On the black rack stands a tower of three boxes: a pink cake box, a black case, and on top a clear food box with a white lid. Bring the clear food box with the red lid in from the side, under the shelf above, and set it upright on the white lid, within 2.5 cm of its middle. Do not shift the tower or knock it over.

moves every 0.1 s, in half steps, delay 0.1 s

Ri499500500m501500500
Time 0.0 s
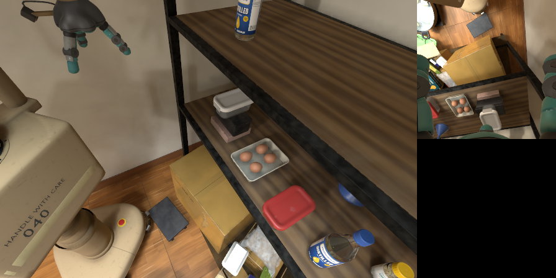C550 R425563377500600500528500596133t500420620i569540620m431540620e360461309

Rt500505500i498499500m498501498
Ri484491506m499501499
Rm500500499
Ri484491504m502499500
Ri487493502
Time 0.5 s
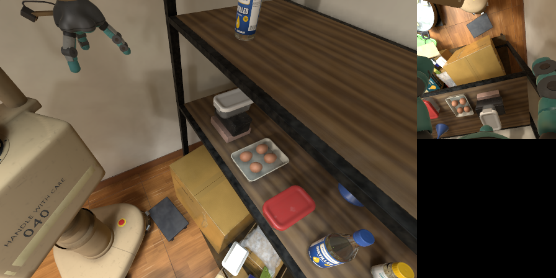C550 R425563377500600500528500596127t500425620i558533624m431540619e360461309

Ri491495501m504498501
Ri492495500
Ri493496499
hold
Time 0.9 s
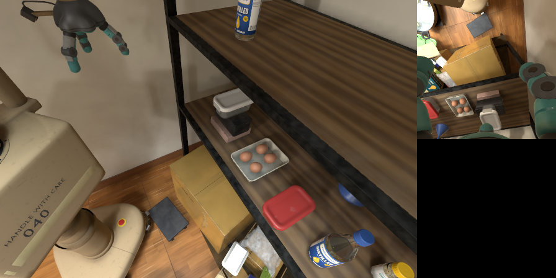C550 R425563377500600500528500596116t500425620i546527625m434538620e360461309

Ri495497499
Ri495497498
hold
Ri496498498
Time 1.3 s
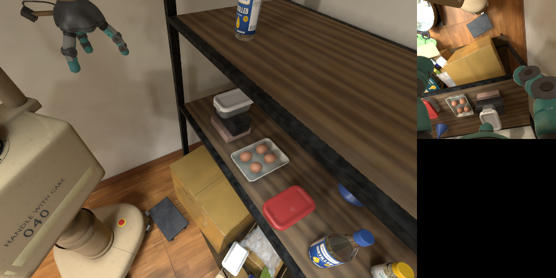C550 R425563377500600500528500596110t500425620i540523624m435538620e360461309

R500502500i496498498
R500512500i496498498e500512500
R500524500i496498497e499528498
R500536500e499540498
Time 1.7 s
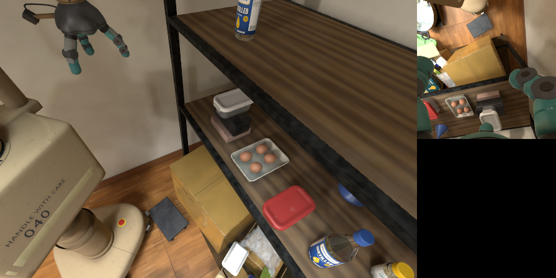C550 R425566377500600500528500596107t500425620i536521621m435538620e361462310

R500544500e501542502
R500552500e506540506
R500548500e505540504
R500540500e500540500
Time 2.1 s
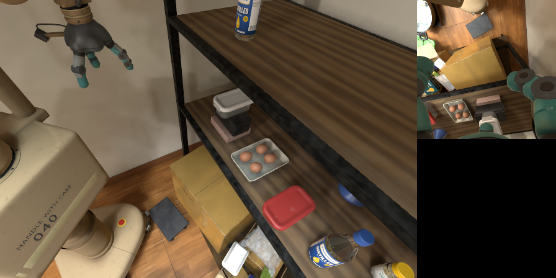C550 R425576377500600500528500596105t500425620i533519619m435538620e361470310

R499538498e499540498
R499540498e500540500
R500538500e499540498
R500538500e500540500
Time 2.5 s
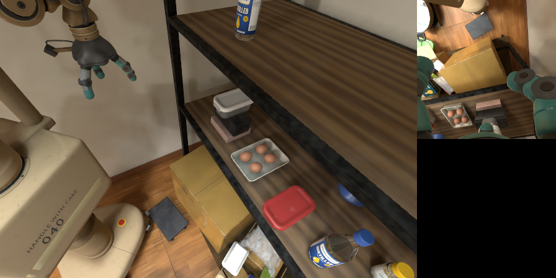C550 R425585377500600500528500596105t500425620i533519619m435538620e361479310

R500540500e500540500
R500540500e500540500
R500540500e500540500
R499538498e499540498
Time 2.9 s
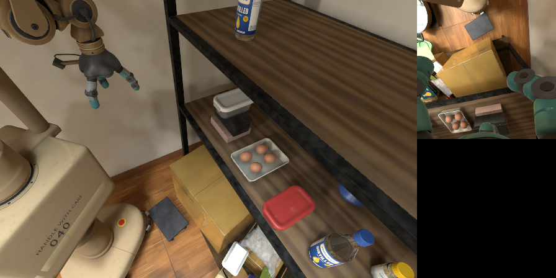C550 R425594377500600500528500596105t500425620i533519619m435538620e361488310

R500538500e499540498
R500536500e499540498
R500534500e495540496
R499526498e493538492
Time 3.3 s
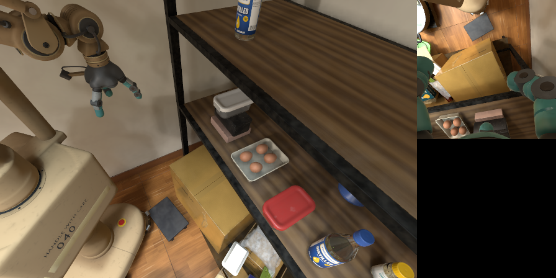C550 R425602377500600500528500596105t500425620i533519619m435538620e361497310

R500512500e494524494
hold
hold
hold
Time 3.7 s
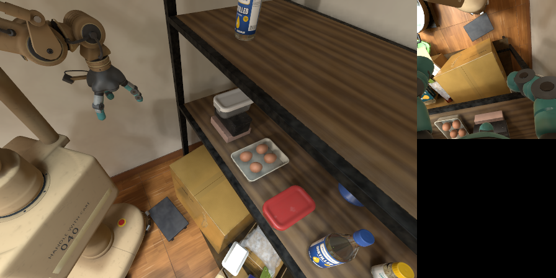C550 R425604377500600500528500596105t500425620i533519619m435538620e360502309

hold
R501502497
R514506488505506497500
R530512476509516492500
R550520458515524489500
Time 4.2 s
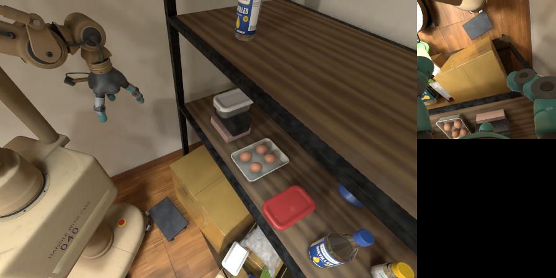C550 R427606375501600502531497595105t500425620i533519619m435538620e360502309

R568526445518532487500
R582530434523538484500
R592534427528542484500
R596536422529544483500
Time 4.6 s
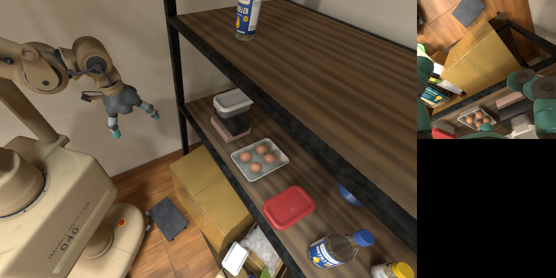C550 R443612363513598517553479582105t500425620i533519619m435538620e360502310

R598538421529544483500
R599538420532544484500
R599538420533544486500
R599538420534542487500
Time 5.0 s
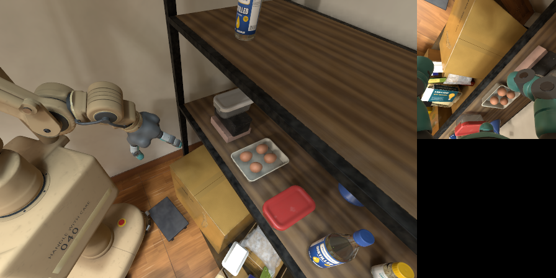C550 R465620346532589533572455553105t500425620i533519619m435538620e373503314

R599538420534542487500
R599538420537540488500
R598538421538538490500
R598538421539538492500
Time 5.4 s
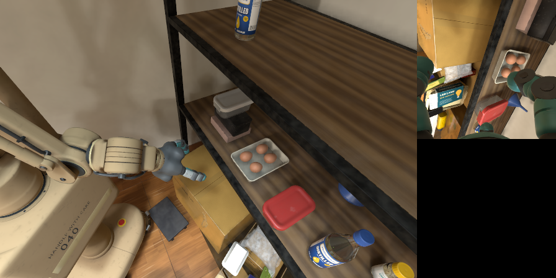C550 R486628329550575543578439514105t500425620i533519619m435538620e397509310

R598538421541536491500
R596538422541536491500
R594538423542534492500
R595538425543532491500
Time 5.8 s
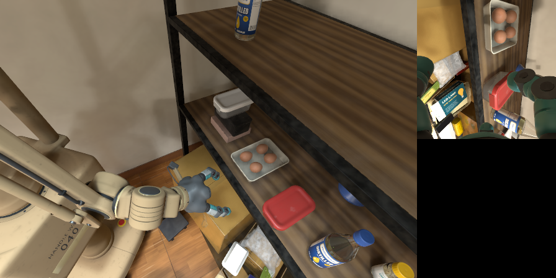C550 R508637312567557548572436473105t500425620i533519619m435538620e420524299

R593536426543530491500
R582532434540526493500
R566526446534520494500
R549518460525516495500
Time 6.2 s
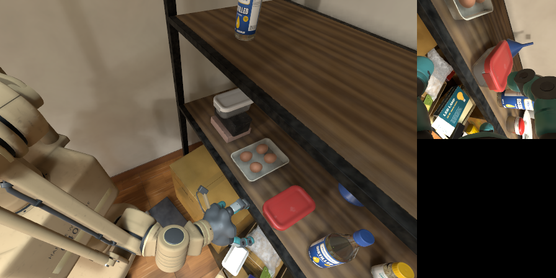C550 R527644297580538547560447440105t500425620i533519619m435538620e434542288

R532512475516510496500
R516506488
R505500497502502499500
hold
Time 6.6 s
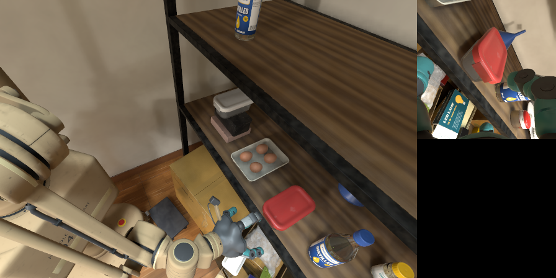C550 R534647292583531546555452432105t500425620i533519619m435538620e438551284

hold
hold
hold
R515508505
R533518509
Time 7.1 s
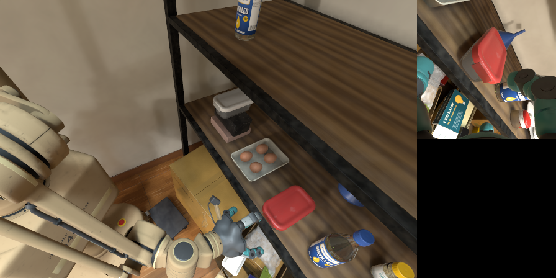C550 R534647292584531545555452431105t500425620i533519619m435538620e438551285

R547528514
R557532518
R558528520
R553520520
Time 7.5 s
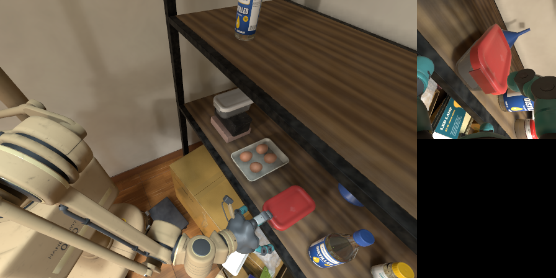C550 R545653295583531546555452431105t500425620i533519619m435538620e443558287

R547510522
R541504523498500501500
R539502524
R538502522500500500500
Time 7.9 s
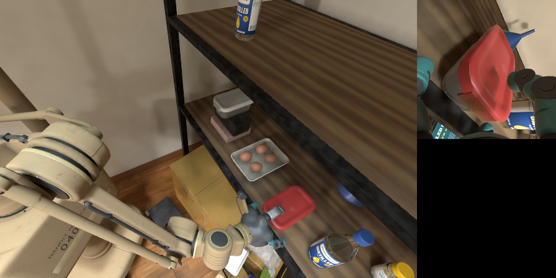C550 R555655300583531546556452432105t500425620i533519619m435538620e446564290

R534502520
R528500516
R517498509
hold
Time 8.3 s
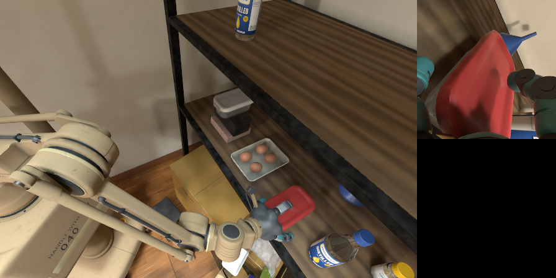C550 R562656304583531546556452432105t500425620i533519619m435538620e448568293

hold
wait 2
Rt500507500i493496501m503498500
Rt500519501m515491504
Rt500519501i493496501m515491504
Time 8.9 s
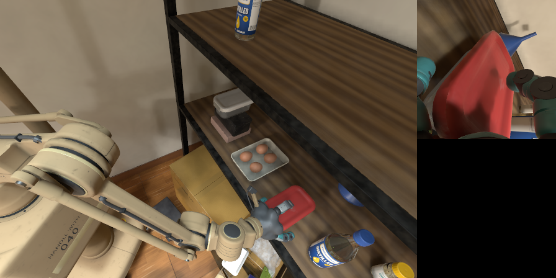C550 R563656304583531546555452432100t500429620i531518620m437537620e448568294

Rt500516499i493496500m515491502
Rt500508499i493496500m516491501
Rt500504499i493496500m515491499
Rt500503499i493496499m515491498
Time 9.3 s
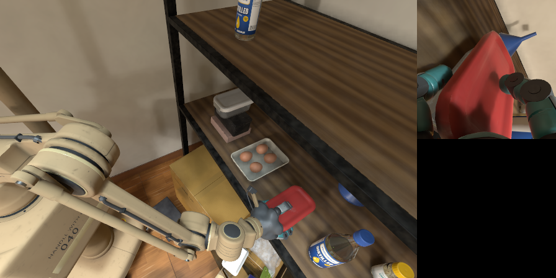C550 R563656304583531546555452432070t500446620i524514621m453527623e448568294

Rt500505499i493496499m515491497
Rt500508499i493496499m515491497
Rt500512499i493496498m515491497
Rt500515499i493496498
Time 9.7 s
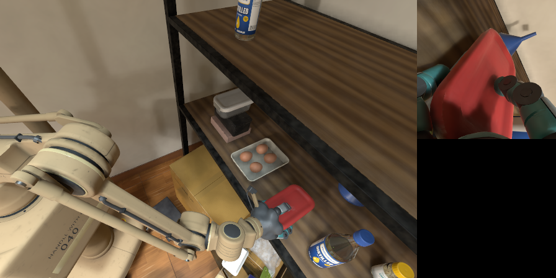C550 R563656304583531546555452432064t500444619i518511621m456525623e448568294

Rt500518499i493496498
R500498500
R496482498
R489462497
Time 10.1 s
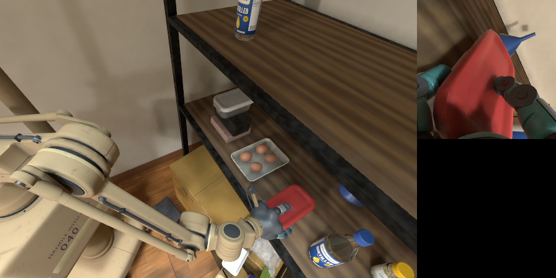C550 R562655304583531546555453432064t500446620i518510623m455526623e448568294

R470440496
R451428496t500503498i493496497
R437424499t500504497
R428426507t500506497
